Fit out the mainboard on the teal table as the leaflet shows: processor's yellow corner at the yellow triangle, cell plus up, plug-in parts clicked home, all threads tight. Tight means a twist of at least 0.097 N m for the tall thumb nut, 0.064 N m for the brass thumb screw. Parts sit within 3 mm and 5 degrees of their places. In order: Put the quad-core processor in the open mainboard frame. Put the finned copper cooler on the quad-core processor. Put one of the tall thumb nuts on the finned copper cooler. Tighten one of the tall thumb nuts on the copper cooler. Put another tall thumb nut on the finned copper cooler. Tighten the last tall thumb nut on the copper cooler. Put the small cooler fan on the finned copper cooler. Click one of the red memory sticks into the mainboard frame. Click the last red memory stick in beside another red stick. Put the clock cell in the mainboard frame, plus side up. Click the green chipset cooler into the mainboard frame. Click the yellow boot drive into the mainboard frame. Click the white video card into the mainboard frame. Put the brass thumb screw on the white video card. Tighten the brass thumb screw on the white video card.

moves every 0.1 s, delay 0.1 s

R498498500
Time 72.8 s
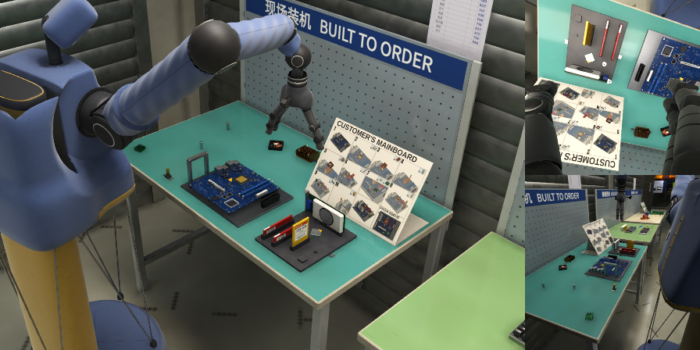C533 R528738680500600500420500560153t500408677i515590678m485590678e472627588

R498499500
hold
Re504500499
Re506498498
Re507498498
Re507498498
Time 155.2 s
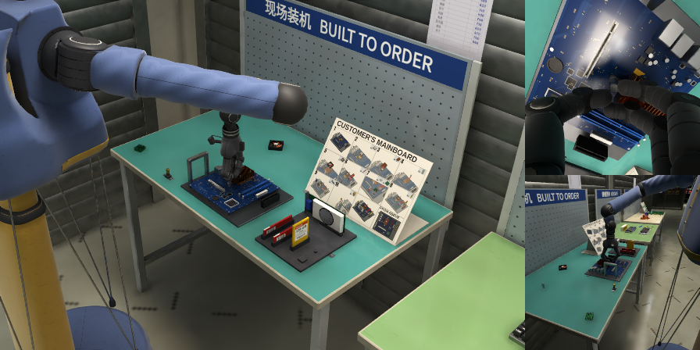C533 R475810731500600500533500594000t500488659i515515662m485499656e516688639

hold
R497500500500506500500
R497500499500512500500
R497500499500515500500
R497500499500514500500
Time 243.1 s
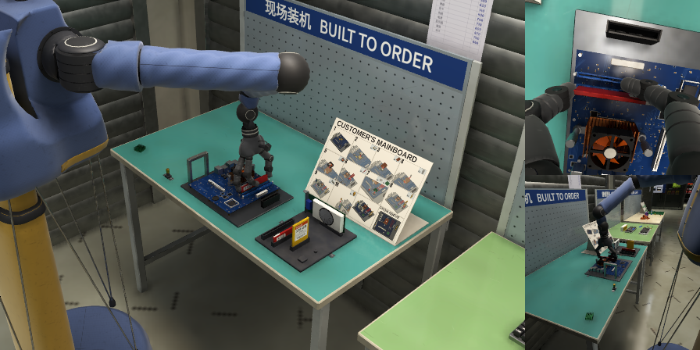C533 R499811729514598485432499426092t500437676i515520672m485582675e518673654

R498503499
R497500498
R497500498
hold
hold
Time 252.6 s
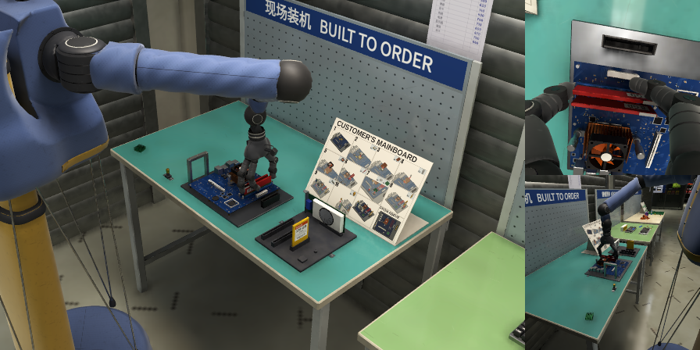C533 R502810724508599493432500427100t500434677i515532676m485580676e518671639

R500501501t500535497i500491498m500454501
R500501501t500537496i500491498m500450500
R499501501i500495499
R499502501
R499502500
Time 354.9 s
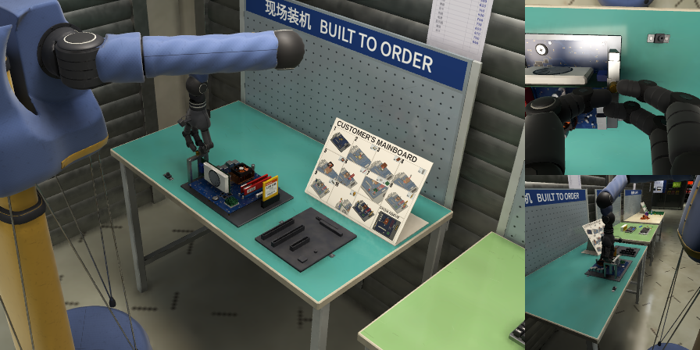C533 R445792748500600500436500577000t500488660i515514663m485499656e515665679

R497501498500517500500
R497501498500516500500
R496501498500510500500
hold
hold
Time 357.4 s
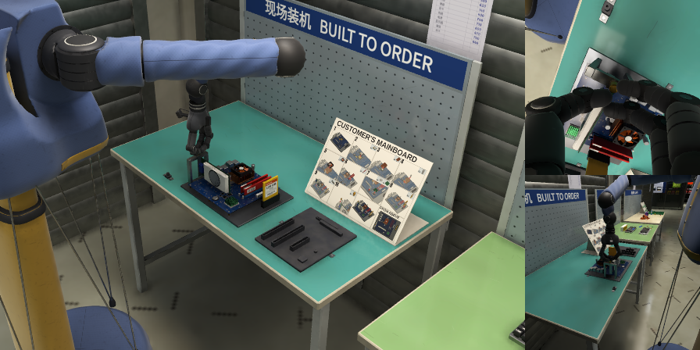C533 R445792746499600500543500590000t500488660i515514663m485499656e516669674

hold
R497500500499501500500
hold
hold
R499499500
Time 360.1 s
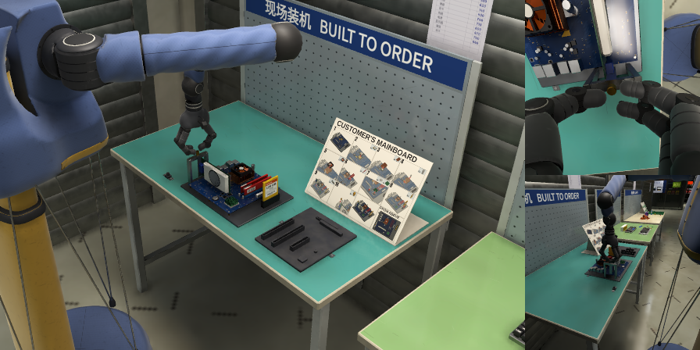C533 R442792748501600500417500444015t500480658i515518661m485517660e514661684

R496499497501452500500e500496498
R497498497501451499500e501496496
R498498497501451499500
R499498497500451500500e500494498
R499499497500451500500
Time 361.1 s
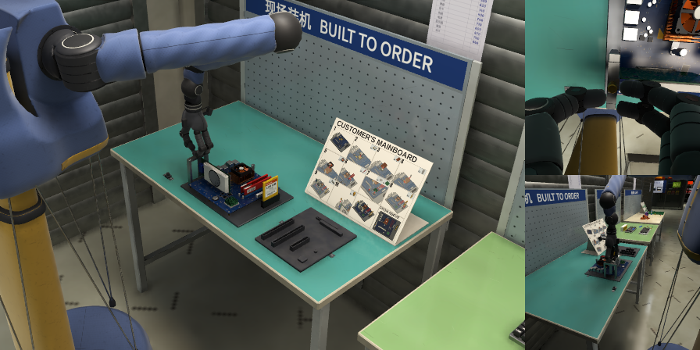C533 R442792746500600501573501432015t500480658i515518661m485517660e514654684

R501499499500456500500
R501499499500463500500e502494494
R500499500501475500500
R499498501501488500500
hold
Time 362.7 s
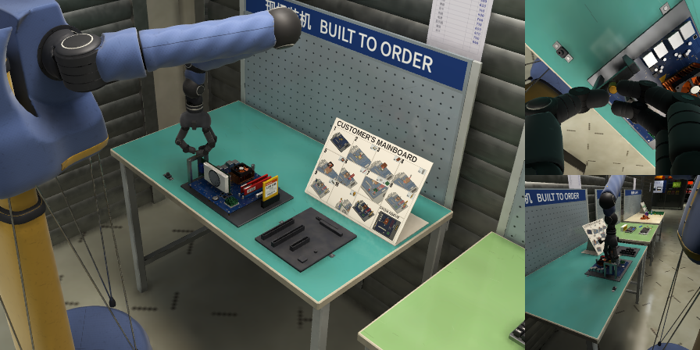C533 R443793745500600500600500499005t500484659i515514660m485509660e513651686

Rt500519487i500482490m500488491
R499499500500503500500t500518488m500491495
R499499500500506500500t500519487i500480489m500494497
R499499500500508500500i500479489
R499499500500507500500t500519487m500494497
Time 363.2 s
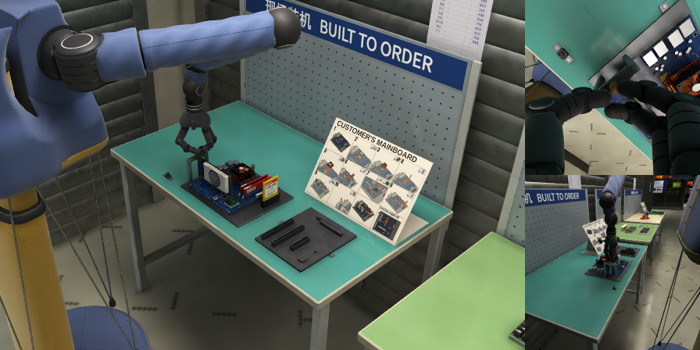C533 R443792745500600500600500494000t500488658i515515661m485500655e513651686

R499500500500504500500t500520486i500478488
hold
R500500500
hold
R500500500500502500500
R499500500500508500500
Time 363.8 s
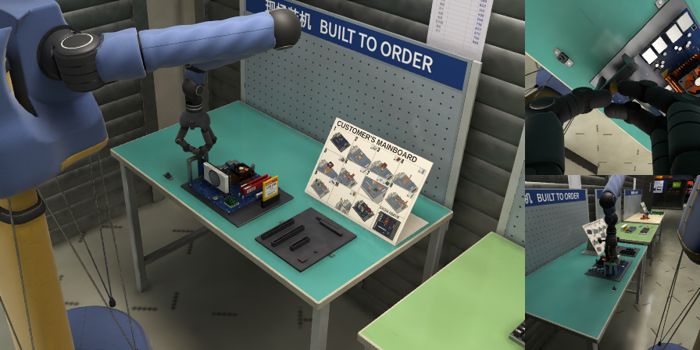C533 R443792745500600500599500488000t500488659i515515661m485500655e513652685

R499500500499514500500e501501498
R499500500499516500500
R499500500500516500500
R500500500500510500500
R500500499500504500500
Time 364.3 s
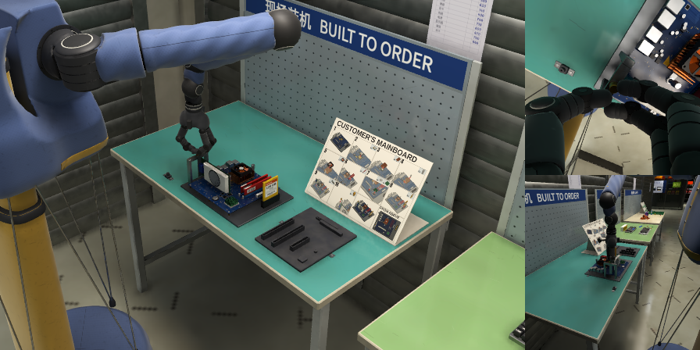C533 R442792745500600500594500465000t500488659i515515662m485500655e513652685

hold
hold
R500500500499507500500
R499500500499514500500
R499500500500517500500
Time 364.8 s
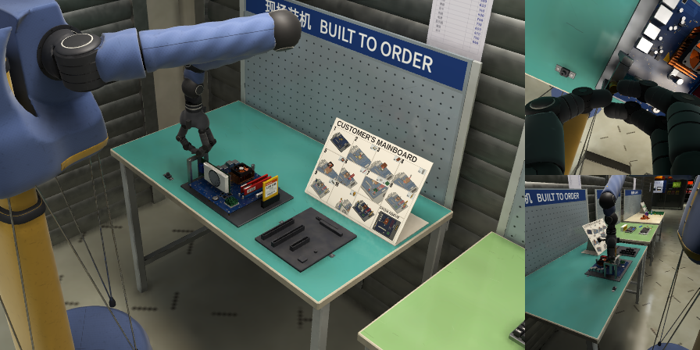C533 R442792745500600499591500458000t500488659i515515662m485500655e513653685

R499500500500517500500e501503496
R500500499500511500500
hold
hold
R500500500499507500500
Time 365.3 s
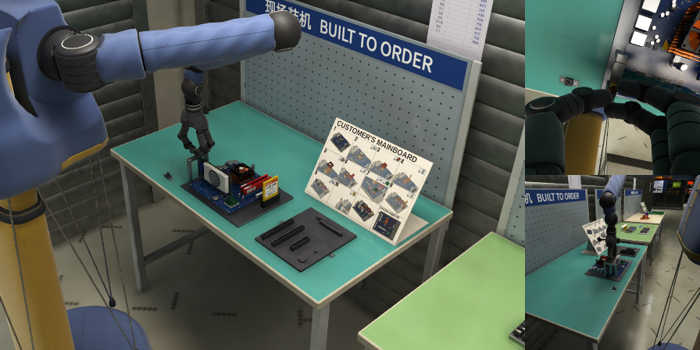C533 R442792746500600500581500442000t500488659i515515662m485500655e513653685

R500500500499513500500
R500500500500510500500
hold
hold
Rt500515490i500483491m500495497
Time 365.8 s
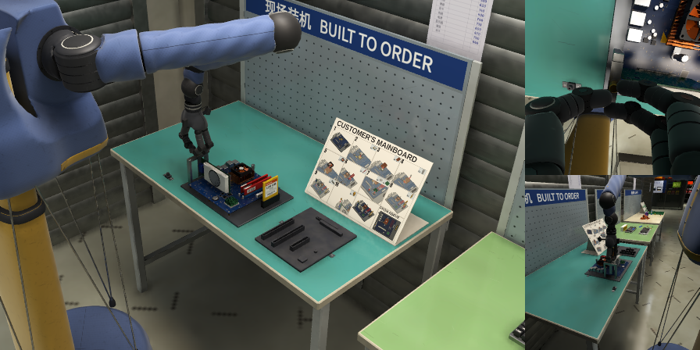C533 R442792746499600500574500433000t500488659i515514662m485500655e513654685

R501499500t500505497i500494497m500498499
R501498500t500499500i500501500m500501500
R501497500t500498500i500503500m500502500
R500489500t500497500i500505500m500504500
R498481501500498500500t500496499i500505500m500505500
R492475506500489499500t500489499i500510499m500518502e496481507
R487474512500480499500t500483500i500517499m500525504e493477516
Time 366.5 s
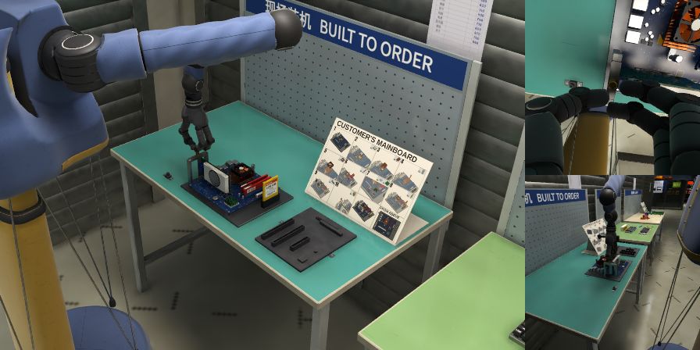C533 R442787746499600500576501434006t500483659i515519662m485504656e514652684

R484477516500475500500t500484500i500514499m500524504
R485481515500474500500i500507499m500516502
R488485512499478500500t500496500m500508501
R491489509500485500500t500499500
R495495504500492500500
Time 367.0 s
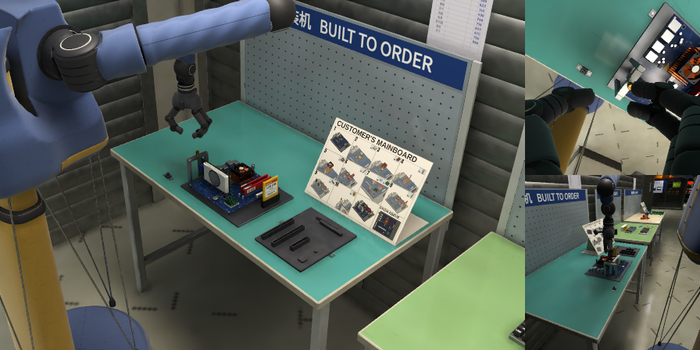C533 R435777753500600499596500471044t500466659i515532660m485531660e509642694

R497498501
hold
hold
hold
hold
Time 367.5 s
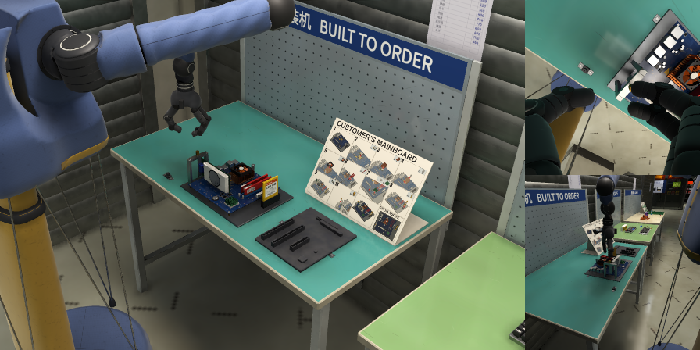C533 R435776754500600499597500476044t500466659i515532660m485532660e509641695

hold
hold
hold
hold
hold
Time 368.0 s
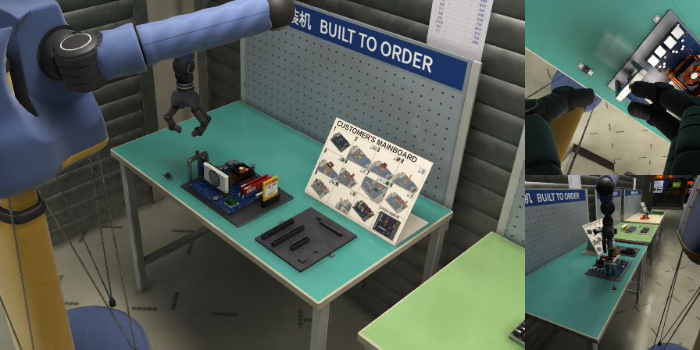C533 R435776754500600500597500476044t500466659i515532660m485532660e509641695

done
